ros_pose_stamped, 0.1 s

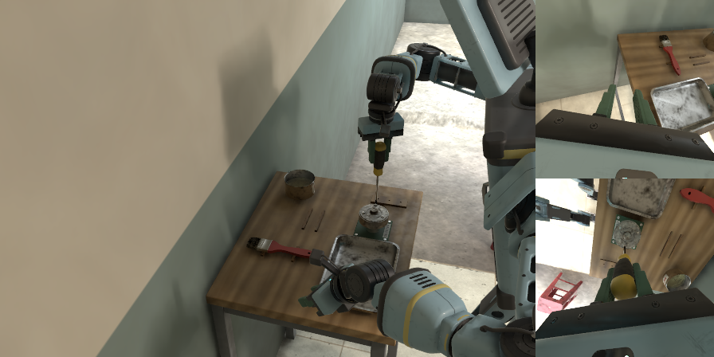R 379 -121 234, 0 0 -100, 88 48 0, 29. L 438 367 179, 64 -30 -71, -42 -91 1, 31. Base. Camera 209 1133 1053, 30 -76 -57, -94 -33 -7
right_pose: {position: {x: 0.3785, y: -0.1213, z: 0.2337}, orientation: {x: -0.511, y: -0.859, z: -0.002, w: 0.000}}
right_gripper: {position: 0.0289}
left_pose: {position: {x: 0.4377, y: 0.3673, z: 0.1786}, orientation: {x: 0.903, y: -0.196, z: 0.373, w: 0.085}}
left_gripper: {position: 0.0312}
base: {forward: 0.0000, left: 0.0000, turn_left: 0.000}

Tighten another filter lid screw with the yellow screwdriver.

right_pose: {position: {x: 0.3808, y: -0.1194, z: 0.2344}, orientation: {x: -0.280, y: -0.960, z: 0.001, w: -0.003}}
right_gripper: {position: 0.0008}
left_pose: {position: {x: 0.4375, y: 0.3673, z: 0.1790}, orientation: {x: 0.903, y: -0.196, z: 0.373, w: 0.085}}
base: {forward: 0.0001, left: 0.0000, turn_left: 0.000}
